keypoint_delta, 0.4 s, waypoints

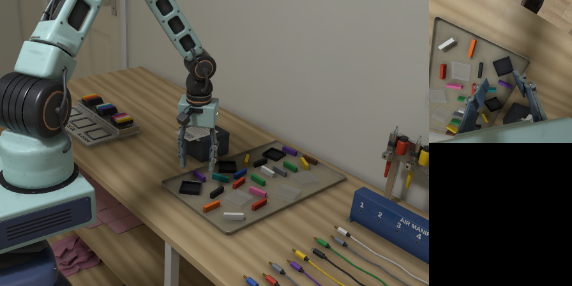R -8 683 1237, 2 100 7, -98 1 18, 65. Base. Camera 1533, 3 45 89, 100 -6 0

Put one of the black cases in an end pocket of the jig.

R488540502497501491495500478
